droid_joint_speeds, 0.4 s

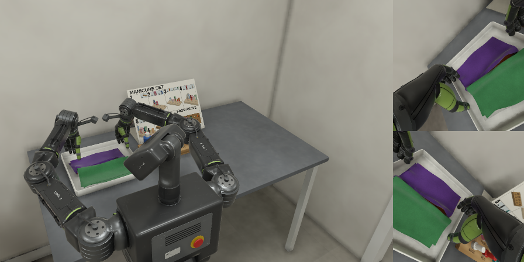R joints 102 10 -92 50 85 -78 37, 643 -68 122, -24 -2 -97, 97 6 -24, 71, tips 15 4 125, 21 91 126, 4 90 126, -12 88 123, -28 94 108. L joints 97 20 -81 55 76 -82 28, 650 144 125, -22 3 -98, -97 10 22, 70, tips 15 -4 125, 21 -91 126, 4 -88 126, -13 -89 122, -28 -91 108. Torso joints 276. Base. Camera -602 320 967, 72 -46 -51, -52 -86 5

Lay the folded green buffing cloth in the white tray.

[0.19, 0.43, 0.03, 0.92, -0.11, -0.09, 0.52, 0.17, 0.000, 0.000, 0.000, 0.000, 0.000, 0.000, 0.000, 0.000, 0.000, 0.000, 0.010, -0.003, 0.000, 0.000, 0.000, 0.08, 0.43, 0.08, 0.89, -0.07, -0.16, 0.47, 0.17, 0.000, 0.000, 0.000, 0.000, 0.000, 0.000, 0.000, -0.007, -0.002, 0.000, -0.009, -0.001, -0.003, -0.003, -0.002, 0.000, 0.000, 0.000, 0.000]
